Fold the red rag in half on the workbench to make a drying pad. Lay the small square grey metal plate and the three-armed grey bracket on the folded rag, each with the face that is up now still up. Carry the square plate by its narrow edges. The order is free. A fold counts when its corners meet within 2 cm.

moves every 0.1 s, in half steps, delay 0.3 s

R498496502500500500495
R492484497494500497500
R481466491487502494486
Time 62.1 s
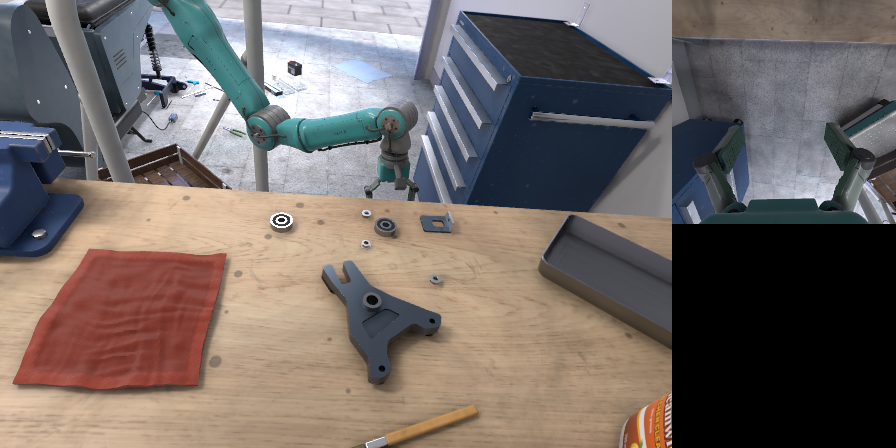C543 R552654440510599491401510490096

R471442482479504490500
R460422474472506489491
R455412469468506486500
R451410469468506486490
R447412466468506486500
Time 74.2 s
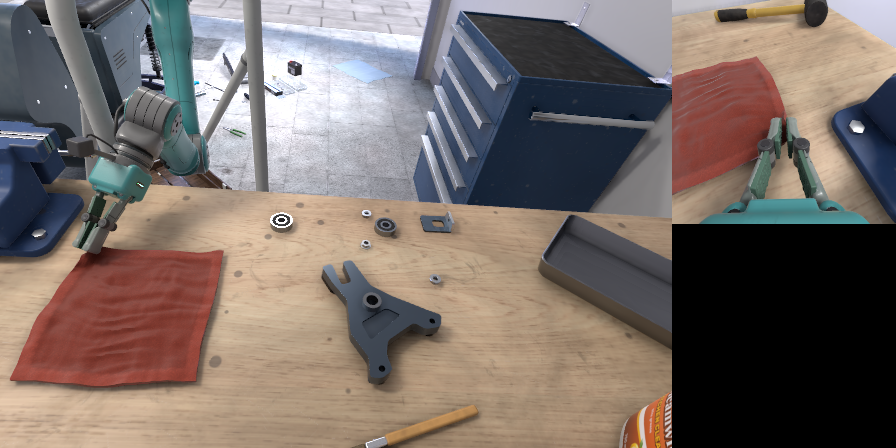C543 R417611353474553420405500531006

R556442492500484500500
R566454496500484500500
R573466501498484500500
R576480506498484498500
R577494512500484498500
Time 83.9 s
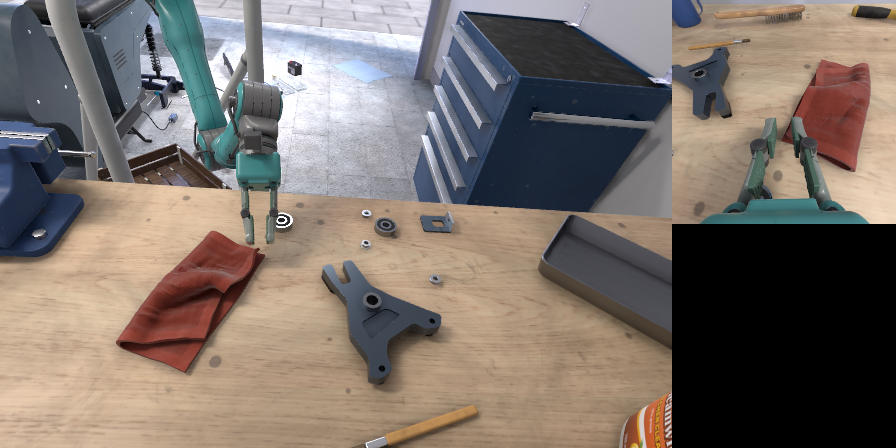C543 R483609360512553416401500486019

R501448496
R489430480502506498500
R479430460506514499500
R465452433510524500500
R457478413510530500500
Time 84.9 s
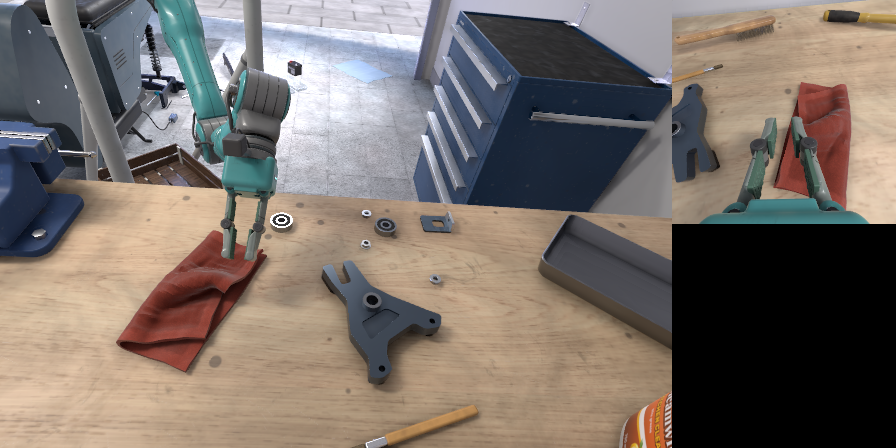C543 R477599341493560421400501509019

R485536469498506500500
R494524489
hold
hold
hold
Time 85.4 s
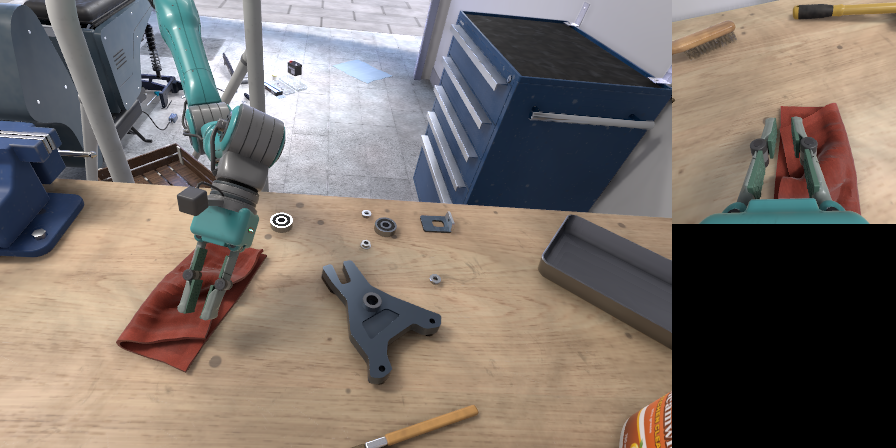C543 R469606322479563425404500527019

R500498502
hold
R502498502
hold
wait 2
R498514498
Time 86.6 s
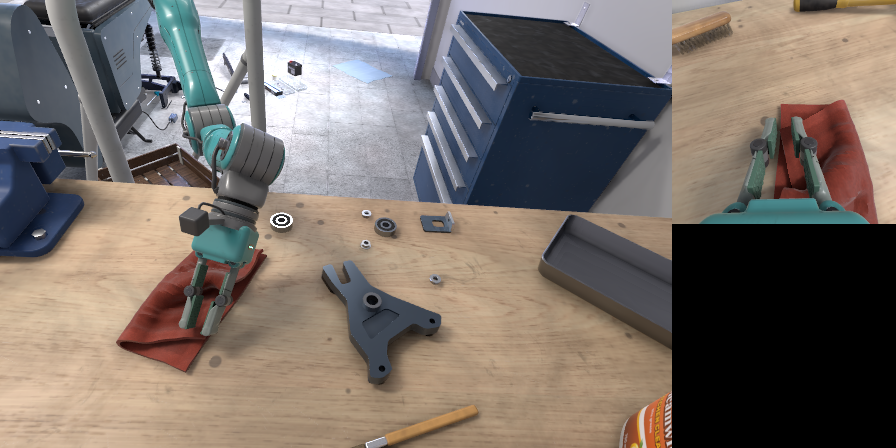C543 R468612321479563425404500527019

hold
R500498502502500500494
hold
R498498502
hold
hold
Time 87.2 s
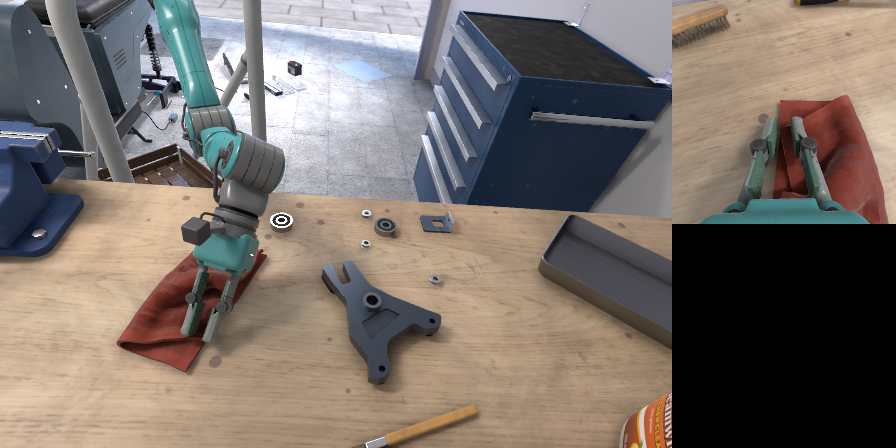C543 R469615321479563425404500527019

R500498502500500500497
hold
hold
R500498502498500500497
hold
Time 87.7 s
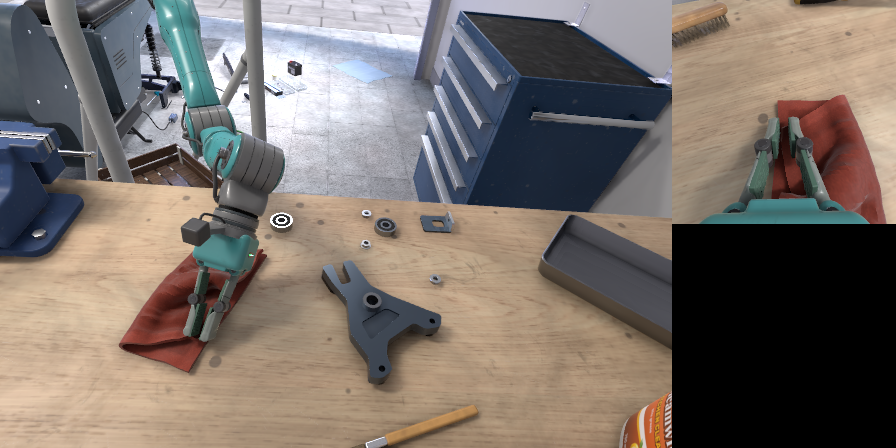C543 R468615321479563425404500527011

hold
R500498502500500500495
hold
hold
hold
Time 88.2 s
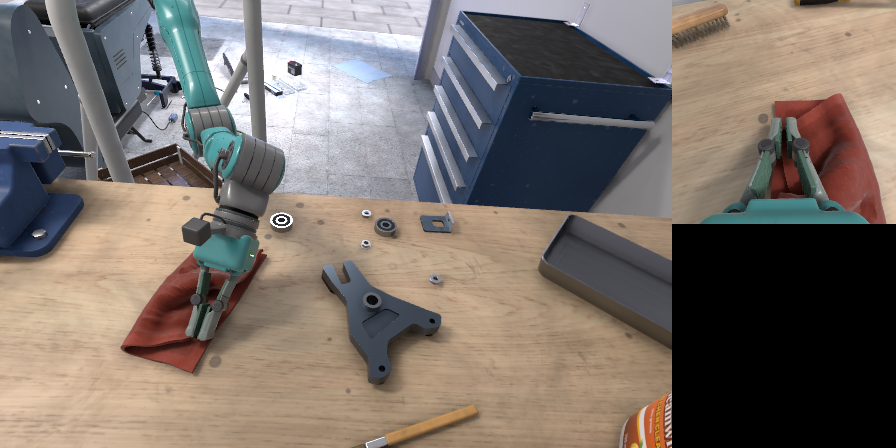C543 R469615321479563425404500527005

hold
hold
R498480500
R497464493500504498500
R497464483502516498500
R498474475502528500500
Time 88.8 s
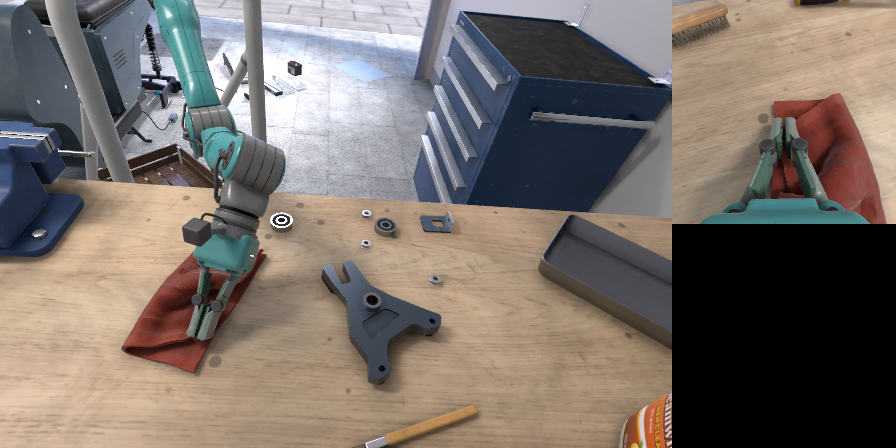C543 R469615321479563425404500527003

R499488471500532500500
R499502471498532500500
R498514477498522502500
R499518486
R497512493500502500500
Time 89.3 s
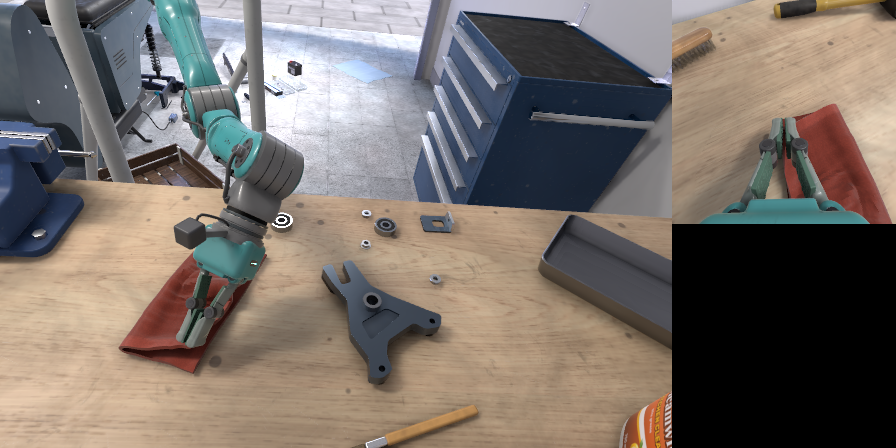C543 R468609314464563431411500546003

hold
hold
hold
hold
hold
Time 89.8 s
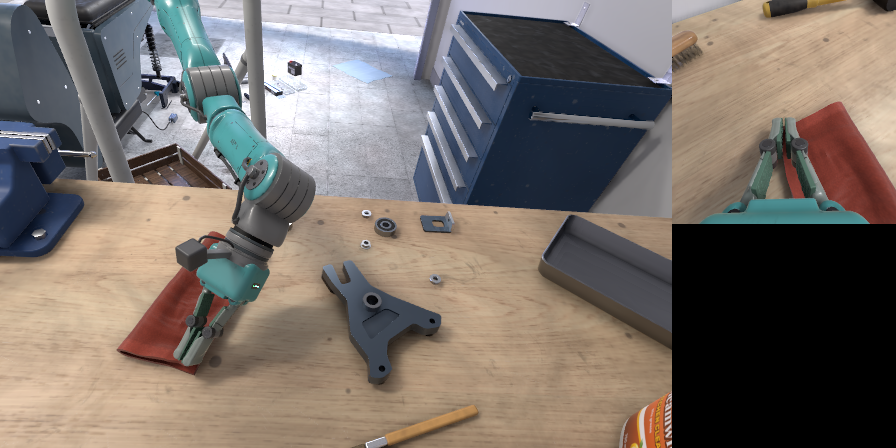C543 R468613311459563434415500552003

hold
hold
R497496504500500500517
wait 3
R500496502
hold
R499488504
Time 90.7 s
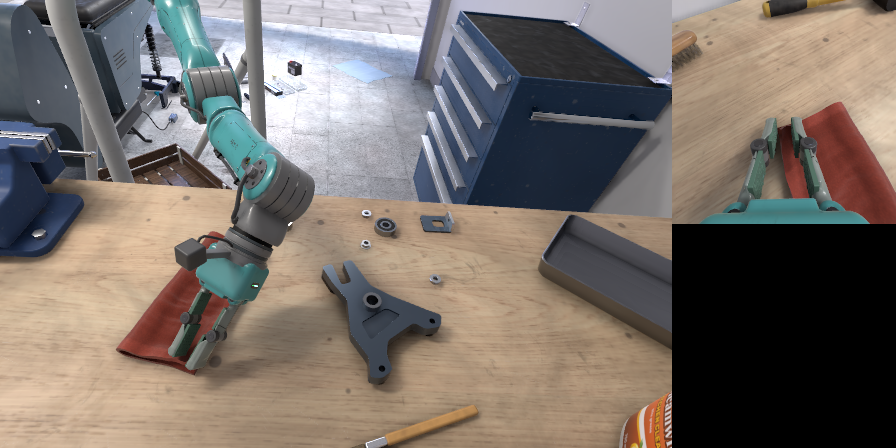C543 R468613311459563434415500552020

R501474508
R504466511
R504464511
R503472509
hold
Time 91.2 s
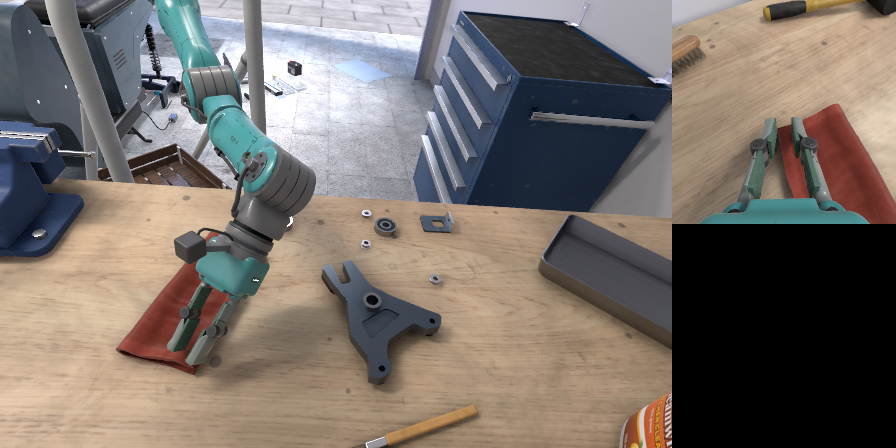C543 R468609312459563434415500552020

hold
R498496502
hold
R506490509498508487500
R524478523494520468500
R542466538491534448505
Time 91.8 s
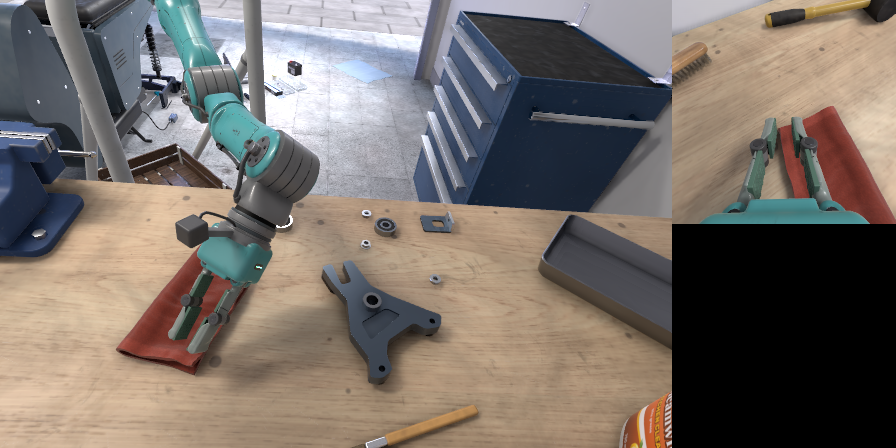C543 R469605313459563434415500552020

R556460549490546431500
R563456554492554421509
R567458557496558420500
R567464557500562423512
R567470555503566425500
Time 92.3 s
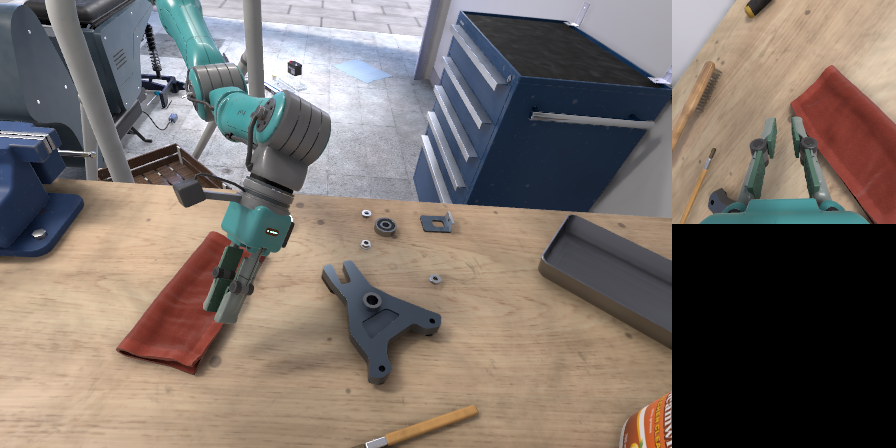C543 R479598321471574439441537572020

R567478557509568426503
R567482557513568429500
R567486557519568430504
R567492557522570433500
R567496555526572436503
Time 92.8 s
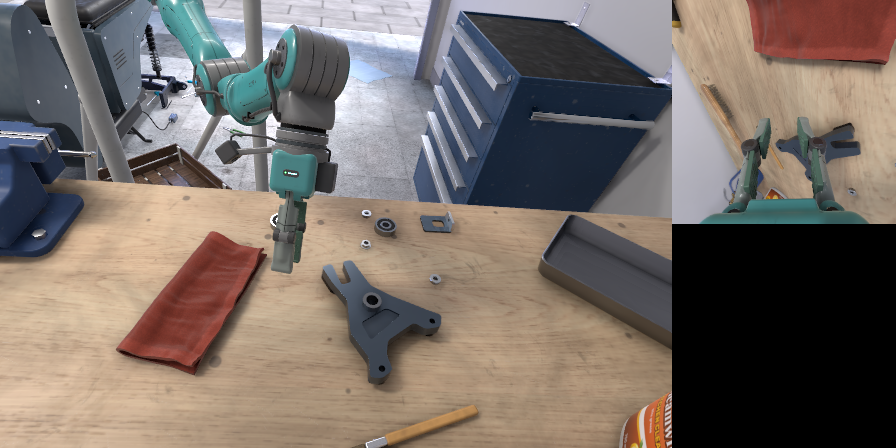C543 R498591336496587451525548584035

R567498557531572439500
R565498556535572441503
R567498557539572444500
R567500557545570445504
R565502555548570448500
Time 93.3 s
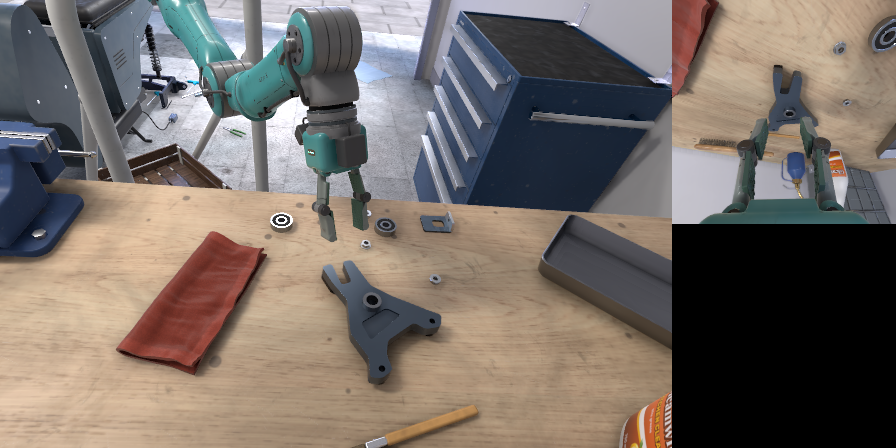C543 R516589350522591466588497548044

R565506555554570451503
R567508557557568453500
R567510557561564456503
R565518556564562459500
R565522555568562461504
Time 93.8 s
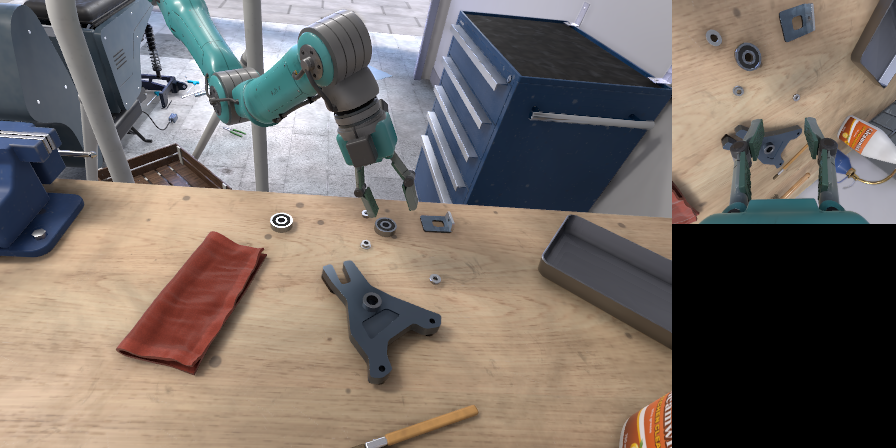C543 R535591365548586481581449473052

R567528557572560464500
R565536555571554468500
R562546550570548470500
R552552540557536478500
R535552523533520488500
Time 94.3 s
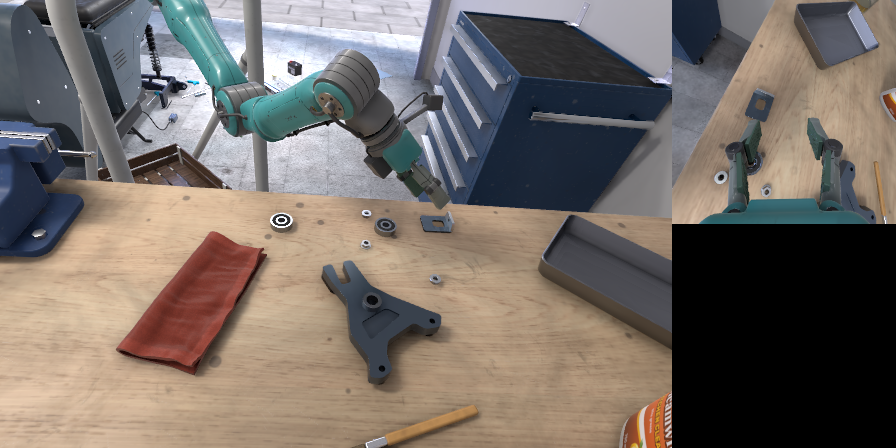C543 R553597380570571497528468410060

R517536509513508494503
R505514505
hold
R498498502
hold
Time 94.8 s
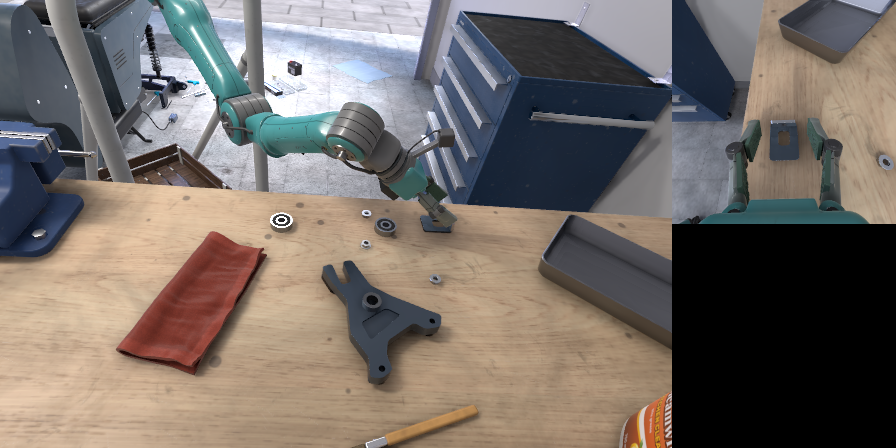C543 R563609387579561503504500400060

hold
hold
R502514502
R506532501500500500496
R504534503
R500522502
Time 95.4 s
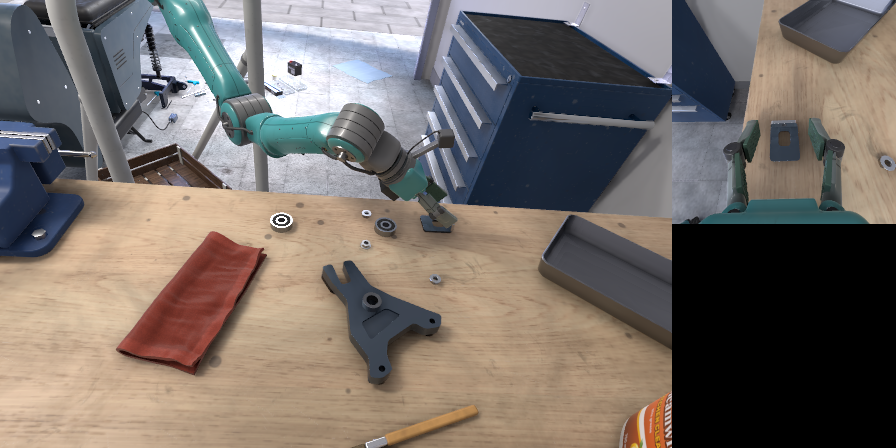C543 R564610387579561503504500400063

R500510502
hold
hold
R498496502500500500471
hold
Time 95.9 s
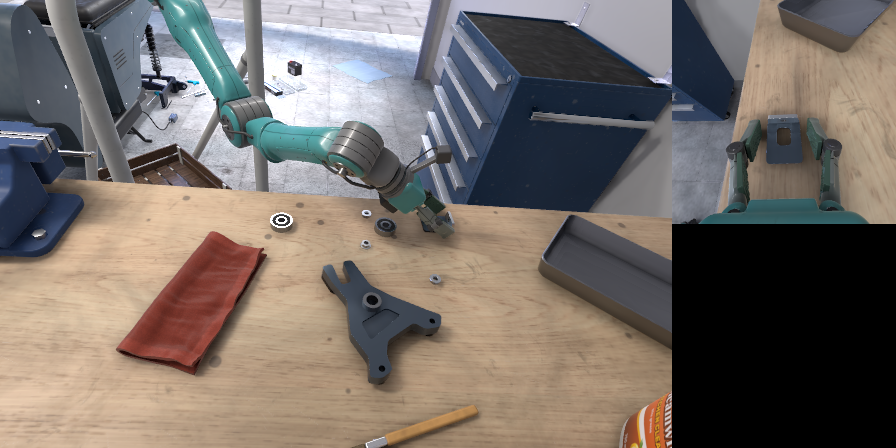C543 R565617387579561503504500400059

hold
hold
hold
R498484502
R498468502
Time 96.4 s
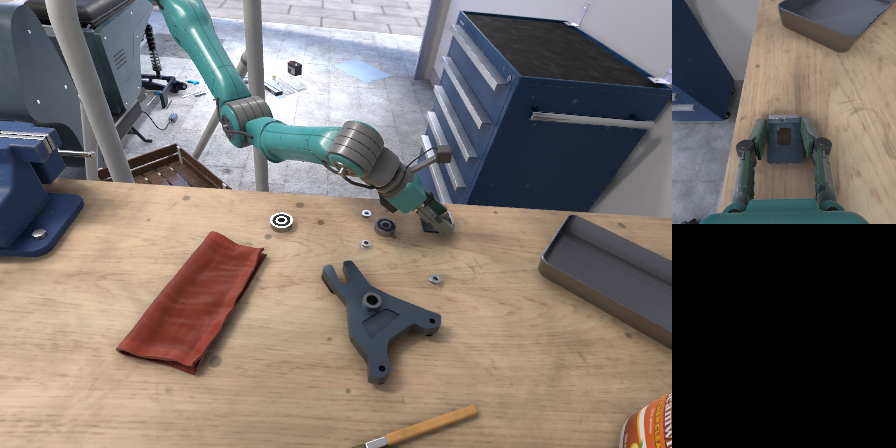C543 R565617387579561503504500400043

R492454499
R487452496
R483458493
R485470493
R489484496
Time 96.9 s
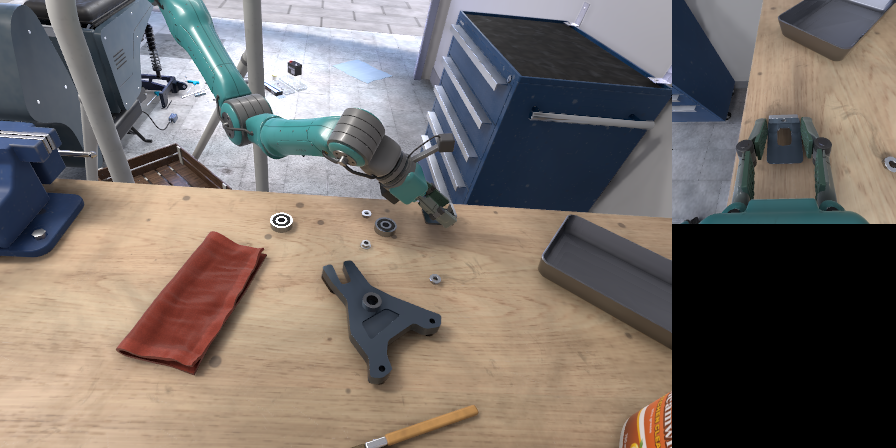C543 R564610387579561503504500400043

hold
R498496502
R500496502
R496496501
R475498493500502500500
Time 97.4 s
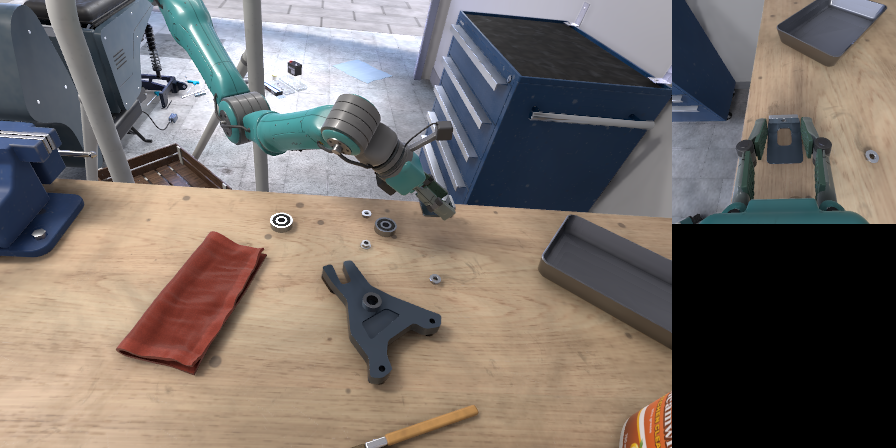C543 R561605385579561503504500400043

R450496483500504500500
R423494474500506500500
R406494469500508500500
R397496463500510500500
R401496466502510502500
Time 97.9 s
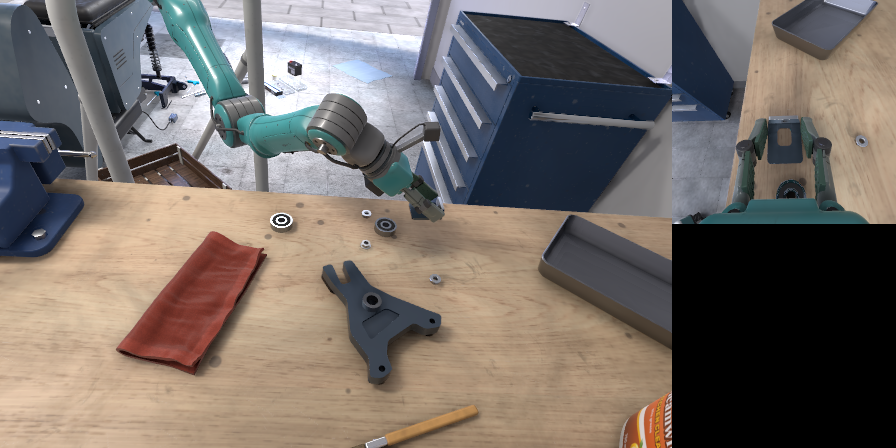C543 R554605383579561501502500400043

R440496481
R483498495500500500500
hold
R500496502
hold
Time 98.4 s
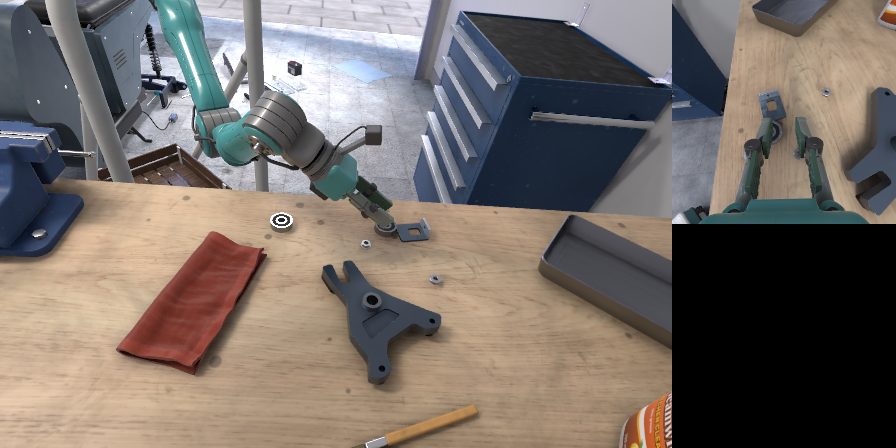C543 R533604375579562496495500400030

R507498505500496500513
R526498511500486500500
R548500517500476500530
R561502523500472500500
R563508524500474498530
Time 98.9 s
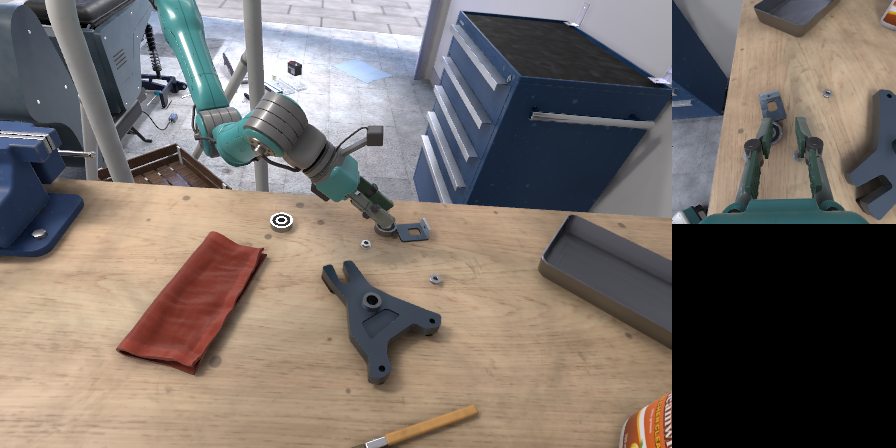C543 R534604375579561498497500400030

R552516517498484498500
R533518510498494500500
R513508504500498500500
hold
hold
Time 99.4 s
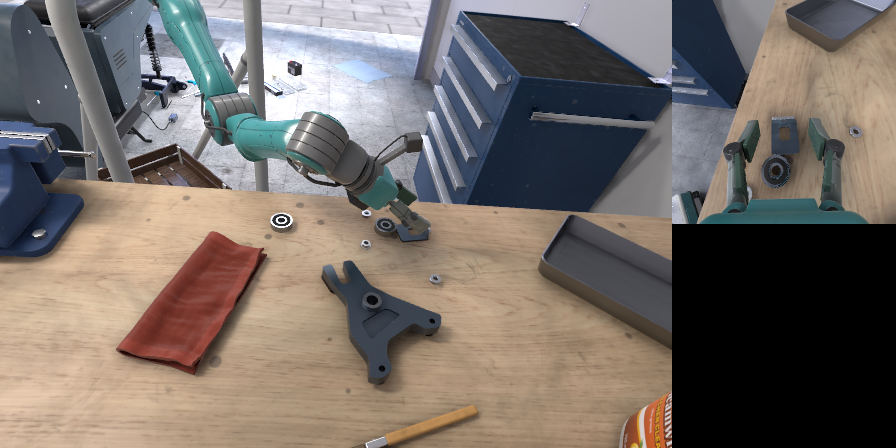C543 R549608380578561514518500402063

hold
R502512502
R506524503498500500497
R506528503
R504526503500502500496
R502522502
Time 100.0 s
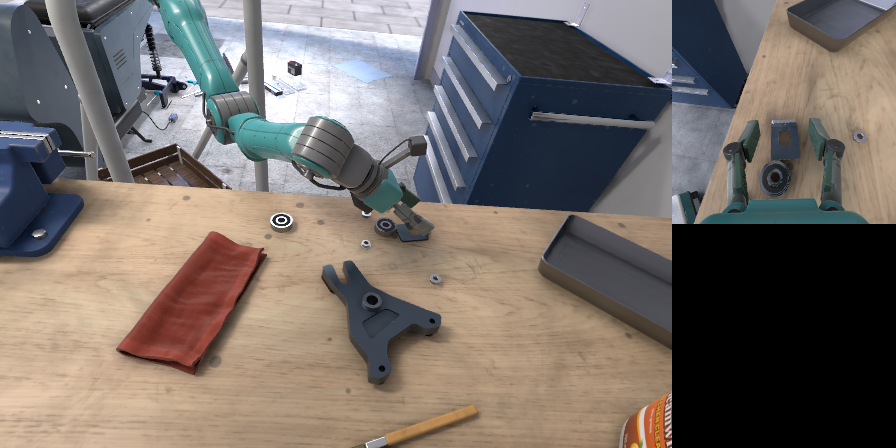C543 R550610380578561515518500402063

R500514502
R500506502
hold
hold
R498496502500500500490
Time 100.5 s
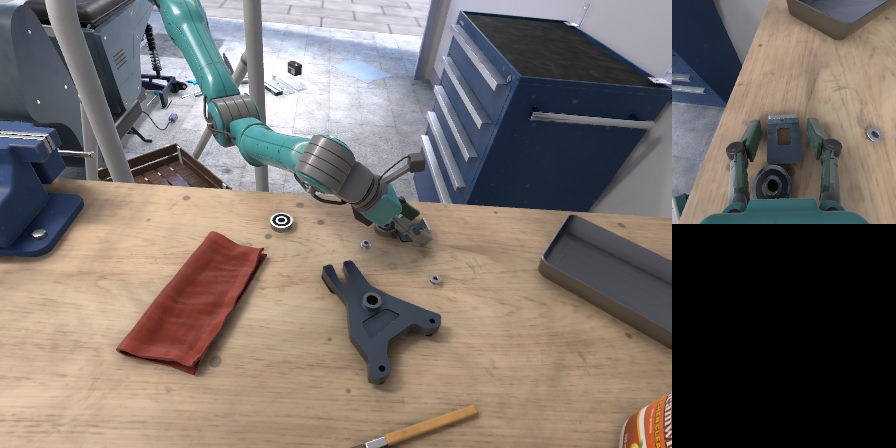C543 R552617380578561514518500402059

R498496502500500500490
R498496502498500498471
R500498502
R500500502500500500500
hold
hold
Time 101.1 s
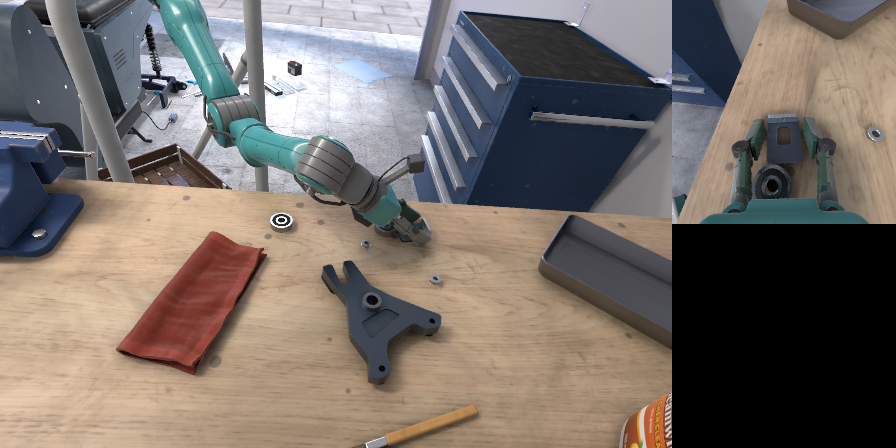C543 R552617380578561514518499402049

hold
R500492502
R502478502
R502462502
R498452500
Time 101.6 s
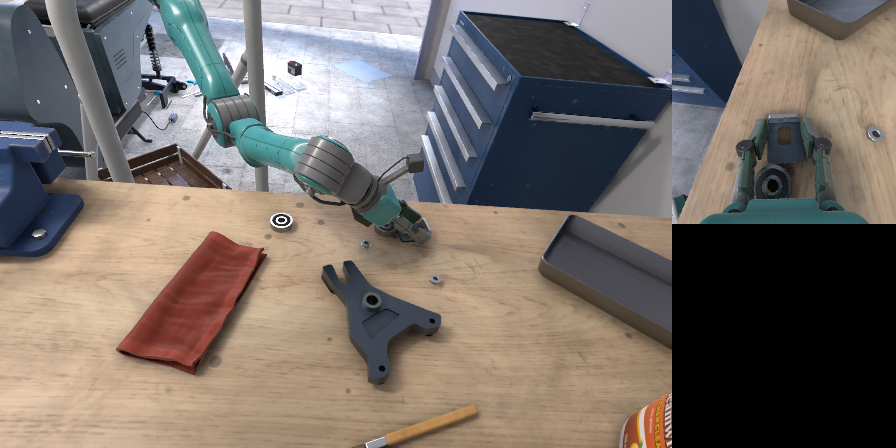C543 R552617380578561514518500402043

R492454499
R486462498
R486474498
hold
hold
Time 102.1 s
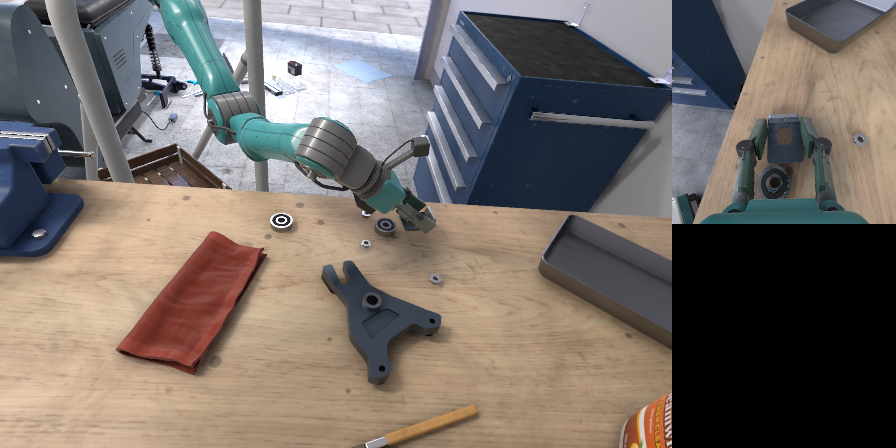C543 R551608380578561514517499402043

hold
hold
R479496494500502500500
R454496486500506502500
R429496477500512502500
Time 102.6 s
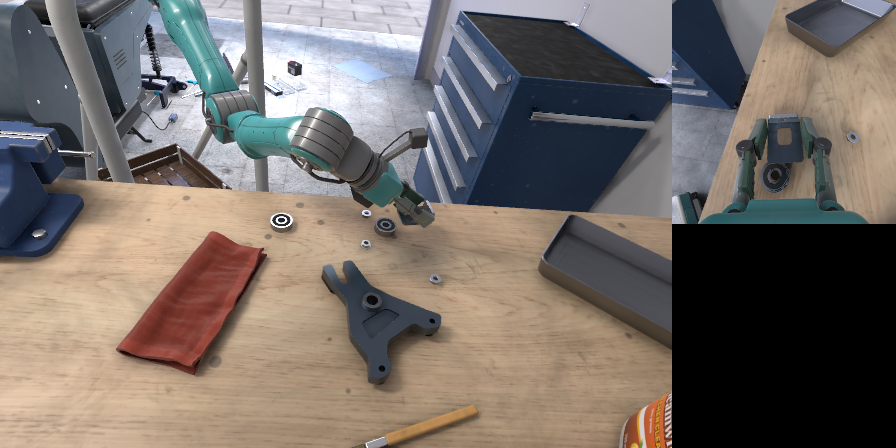C543 R550605379578561514518500402043

R415494474500514502500
R408496471502514502500
R406494469502514502500
R406494469500516500500
R404496470500516500500
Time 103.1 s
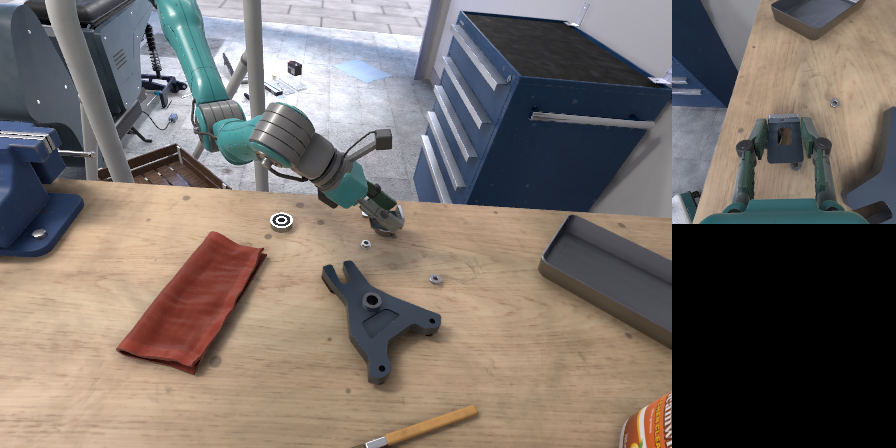C543 R533605374578562506508499400043

R404496470500514500500
R406494469500514500500
R406494469500516500500
R406496471500516500500
R406496471500516500500
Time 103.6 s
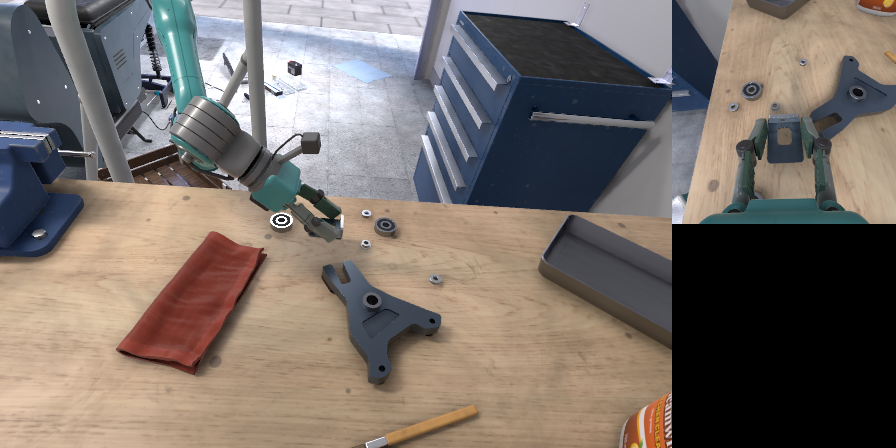C543 R508604365578562495494500400043

R410496471498514498500
R421510476498512498500
R438524481500510498500
R467536490500506500500
R490540498
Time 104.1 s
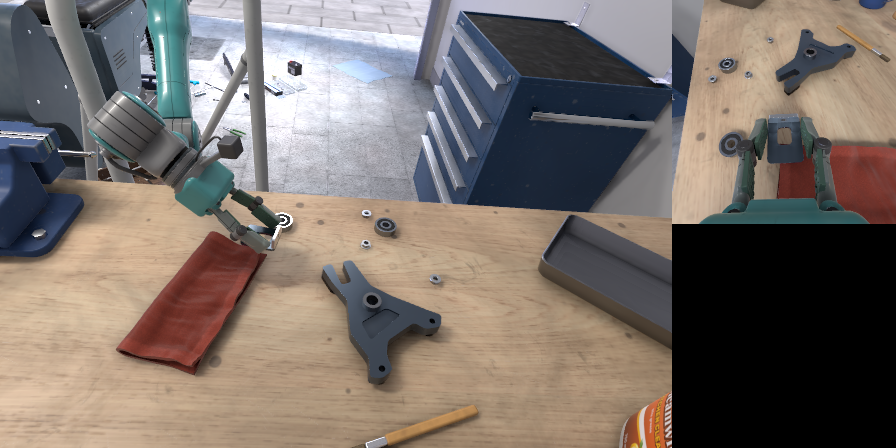C543 R482604356577561484480500402043

R500534502
R500522502500500500511
R499510504
hold
R500500502
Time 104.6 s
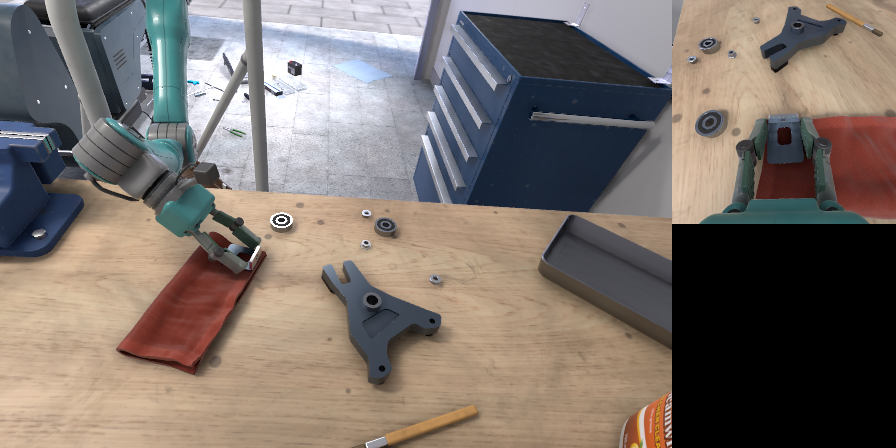C543 R476614354577561481476500403043

hold
hold
R499494504
R497474504
R502452500
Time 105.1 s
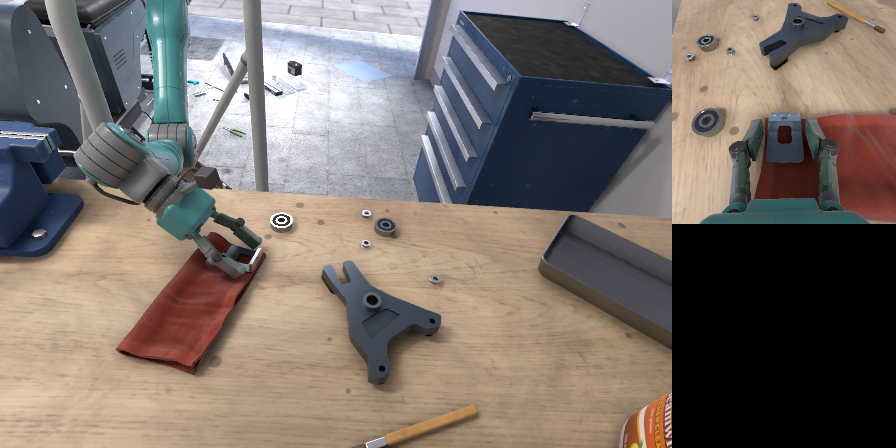C543 R476615354577561481476500403054

R513434494
R530430489498500498500
R559450478499502496500
R583476468499502496500
R594488462497502493500
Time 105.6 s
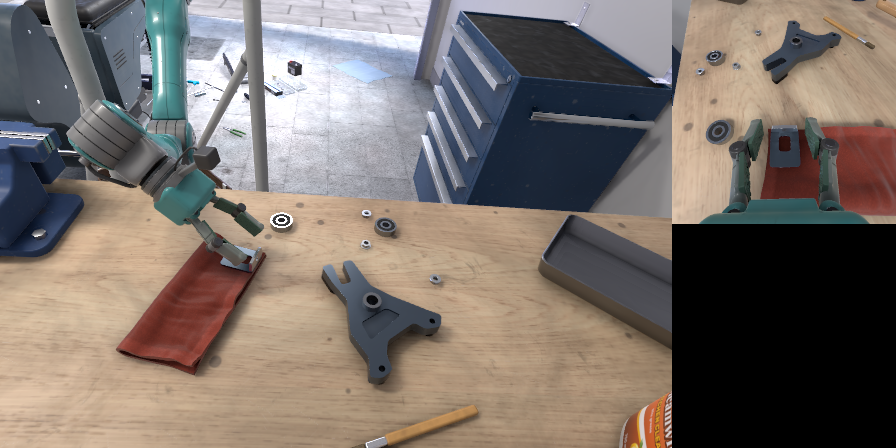C543 R478604353577561481476500403054

R597490461497502493500
R596494463497504493500
R594494462497504493497
R592500464
R583504466497502495497
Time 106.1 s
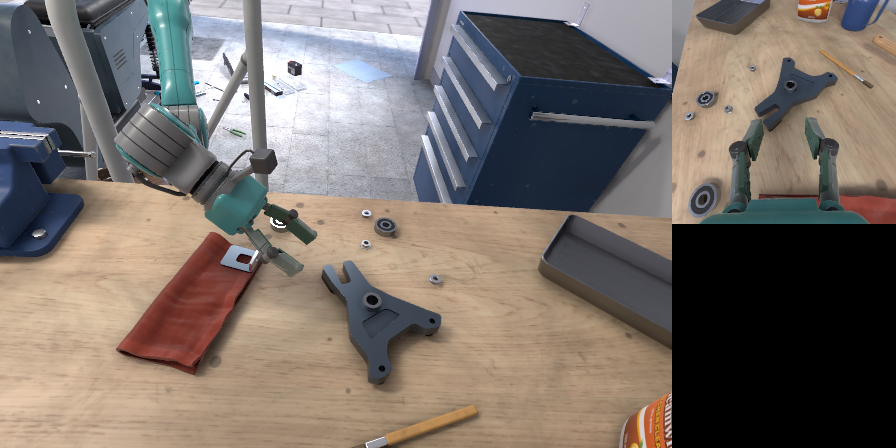C543 R502599343580557480475500403054

R561516477
R539524487
R517516495
hold
hold
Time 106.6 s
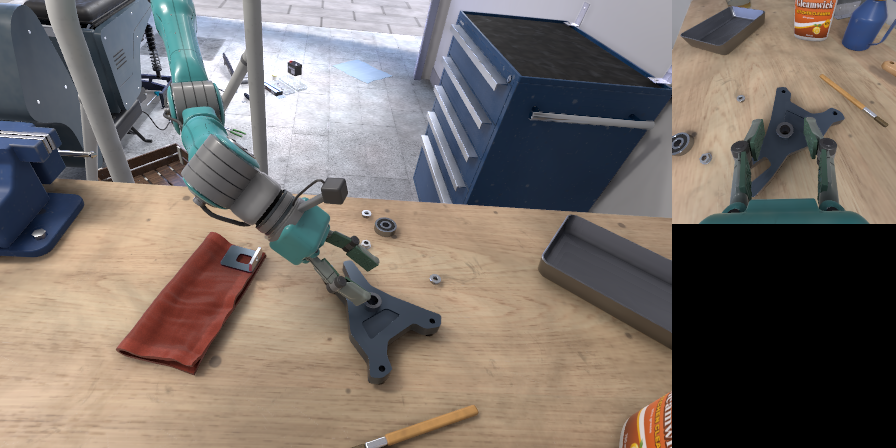C543 R523602335582553478474500403051

R506512501500502498496
R510528500500502498493
R508530501
R502520502
R499510504
